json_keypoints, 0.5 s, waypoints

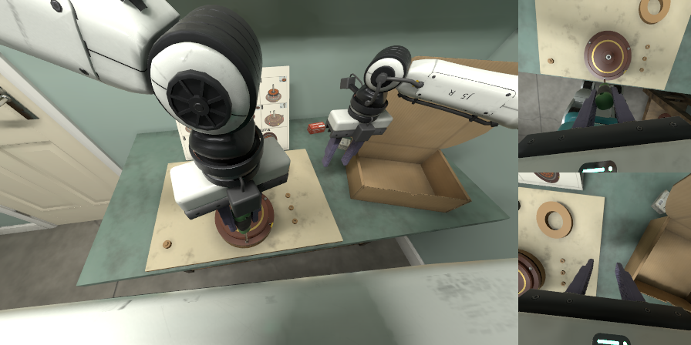R 456 -267 130, 1 0 -100, 1 -100 0, 50. L 265 14 218, 0 0 -100, 33 -94 0, 33. Base. Camera 143 -7 532, 59 -5 -81, -9 -100 0
{"right": {"points": [455.5, -266.9, 249.8, 455.9, -232.0, 129.7, 456.4, -302.0, 129.8]}, "left": {"points": [265.1, 13.2, 337.7, 273.6, -11.1, 217.6, 256.4, 38.5, 217.8]}, "base": [0.0, 0.0, 0.000]}

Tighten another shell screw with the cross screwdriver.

{"right": {"points": [455.6, -267.1, 251.0, 456.1, -232.2, 131.0, 456.5, -302.3, 131.1]}, "left": {"points": [265.5, 14.1, 334.7, 255.9, -4.6, 214.7, 274.0, 33.9, 214.7]}, "base": [-0.4, 0.0, 0.000]}
